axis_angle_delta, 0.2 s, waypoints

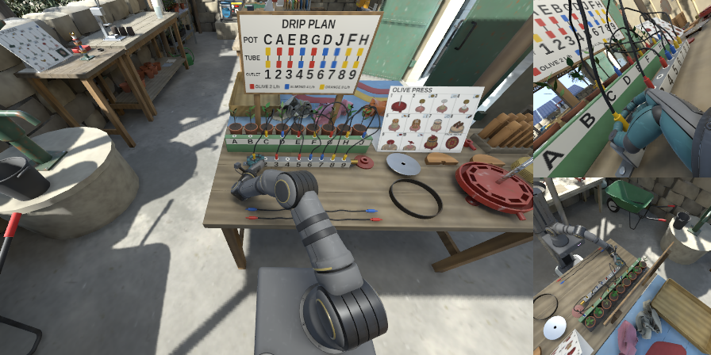R 653 232 889, 93 34 -12, 35 -94 -1, 2, tips 16 29 89, 15 48 91, 6 38 52. Base. Head 1 50. Camera 15 160 1491, 64 1 -77, 2 -100 0

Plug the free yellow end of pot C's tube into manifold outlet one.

position: -0.1 0.1 -1.1; rotation: 0.03 0.99 0.13 0.5; gripper: 0.0; thumb: 0.1 1.4 -0.6; index: 0.4 -1.5 -1.0; middle: 0.0 0.0 0.0
base: 0.0 0.0 0.0
